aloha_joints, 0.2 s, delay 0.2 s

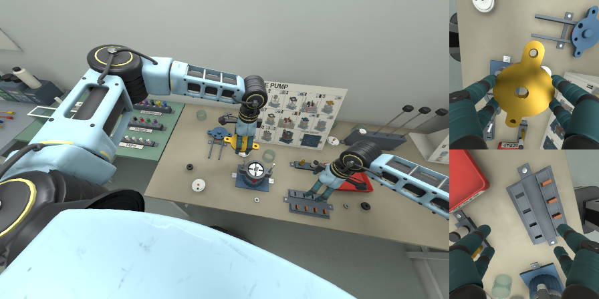R joints 78 56 -102 106 -103 71 65, 438 -234 880, 0 0 -100, -98 21 0, 91, tips 19 -54 131, 19 54 131, -19 53 131, -19 -54 131. L joints 95 29 -105 98 -88 80 89, 462 90 974, -1 5 -100, 94 35 1, 71, tips 19 43 131, 19 -44 131, -19 -44 131, -19 43 131. Torso joints 757. Base. Head 21 57. Camera 120 26 1444, 51 20 -84, 37 -93 0
[1.660, 0.504, -1.826, 1.707, -1.533, 1.395, 1.550, 0.63, 0.019, 0.043, 0.131, 0.019, -0.044, 0.131, -0.019, -0.044, 0.131, -0.019, 0.043, 0.131, 1.369, 0.976, -1.778, 1.858, -1.794, 1.247, 1.142, 0.82, 0.019, -0.054, 0.131, 0.019, 0.054, 0.131, -0.019, 0.053, 0.131, -0.019, -0.054, 0.131, 0.757, 0.000, 0.000, 0.000, 0.375, 0.991]

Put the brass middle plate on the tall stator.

[1.629, 0.312, -1.808, 1.702, -1.539, 1.350, 1.843, 0.50, 0.018, 0.005, 0.121, 0.019, 0.014, 0.108, -0.019, 0.013, 0.109, -0.019, -0.013, 0.110, 1.368, 0.975, -1.778, 1.858, -1.796, 1.246, 1.144, 0.82, 0.019, -0.054, 0.131, 0.019, 0.054, 0.131, -0.019, 0.054, 0.132, -0.019, -0.054, 0.131, 0.758, 0.000, 0.000, 0.000, 0.374, 0.991]
